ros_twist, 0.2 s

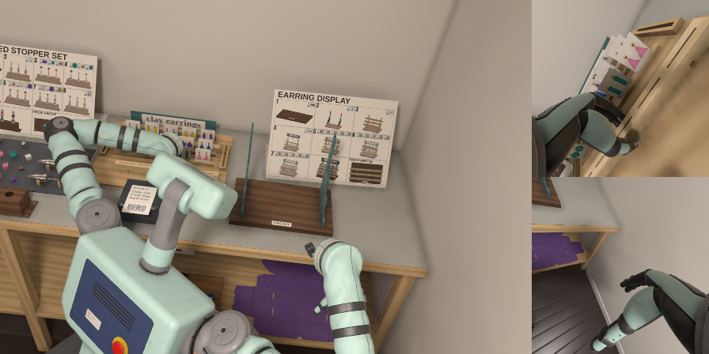R 357 -350 195, -23 13 -96, 84 -48 -26, 81, tips 13 -10 103, 18 89 104, 3 90 105. L 518 398 32, -10 19 -98, -79 -61 -3, 30, tips 13 -18 104, 18 -60 105, 3 -60 106. Base. Camera -275 -558 1089, 62 44 -65, 65 -75 11

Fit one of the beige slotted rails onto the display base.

right_twist: {linear: {x: 0.000, y: 0.000, z: 0.000}, angular: {x: 0.00, y: 0.00, z: 0.00}}
right_gripper: {position: 0.081}
right_thumb: {thumb_x: 0.000, thumb_y: 0.000, thumb_z: 0.000}
right_index: {index_x: 0.000, index_y: 0.000, index_z: 0.000}
right_middle: {middle_x: 0.000, middle_y: 0.000, middle_z: 0.000}
left_twist: {linear: {x: 0.000, y: 0.000, z: 0.000}, angular: {x: 0.00, y: 0.00, z: 0.00}}
left_gripper: {position: 0.020}
left_thumb: {thumb_x: -0.001, thumb_y: -0.023, thumb_z: 0.000}
left_index: {index_x: 0.000, index_y: 0.025, index_z: 0.000}
left_middle: {middle_x: 0.000, middle_y: 0.028, middle_z: 0.000}
cmd_vel: {linear: {x: 0.000, y: 0.000}, angular: {z: 0.00}}
